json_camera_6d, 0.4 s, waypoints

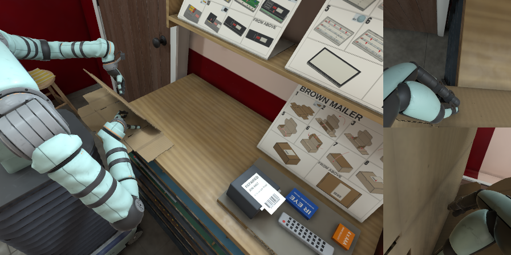R -265 -29 934, 52 -4 85, -70 -58 41, 81, tips 11 -11 103, 18 89 104, 3 89 105. L -328 -163 989, 20 97 -15, -6 -14 -99, 0, tips 11 -37 103, 17 -42 105, 4 -41 105. Base. Camera 1536, 7 -69 -72
{"right": {"position": [-0.265, -0.029, 0.934], "rotation": [-0.482, 0.812, 0.328, -0.705, -0.582, 0.405], "gripper": 0.081, "thumb": [0.011, -0.011, 0.103], "index": [0.018, 0.089, 0.104], "middle": [0.003, 0.089, 0.105]}, "left": {"position": [-0.328, -0.163, 0.989], "rotation": [0.978, -0.209, -0.028, -0.057, -0.137, -0.989], "gripper": 0.000, "thumb": [0.011, -0.037, 0.103], "index": [0.017, -0.042, 0.105], "middle": [0.004, -0.041, 0.105]}, "base": [0.000, 0.000, 0.000]}

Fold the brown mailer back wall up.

{"right": {"position": [-0.264, -0.020, 0.942], "rotation": [-0.487, 0.816, 0.312, -0.701, -0.578, 0.418], "gripper": 0.073, "thumb": [0.036, -0.003, 0.103], "index": [0.030, 0.087, 0.104], "middle": [0.003, 0.089, 0.106]}, "left": {"position": [-0.338, -0.148, 0.989], "rotation": [0.975, -0.220, -0.013, -0.006, 0.031, -0.999], "gripper": 0.000, "thumb": [0.012, -0.037, 0.103], "index": [0.017, -0.040, 0.104], "middle": [0.003, -0.041, 0.104]}, "base": [0.000, 0.000, 0.000]}
